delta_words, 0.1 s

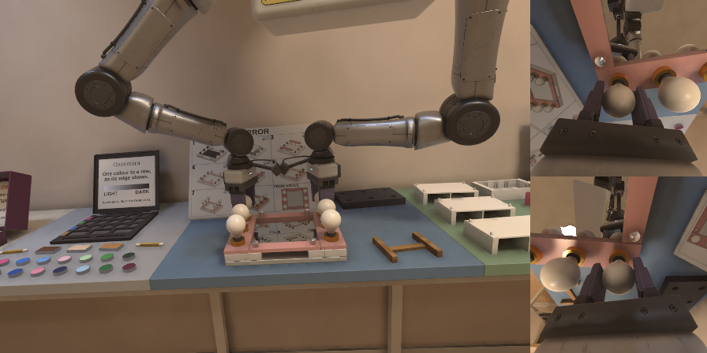R 134 276 817, 0 100 0, -20 0 98, 43. L -80 277 830, 0 100 0, -39 0 -92, 44. Base. Camera 361, -2 24 97, 100 8 0

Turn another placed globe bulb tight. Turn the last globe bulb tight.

R right 1 near 1 cw 28 close 3 L right 1 cw 28 close 3 B500500500
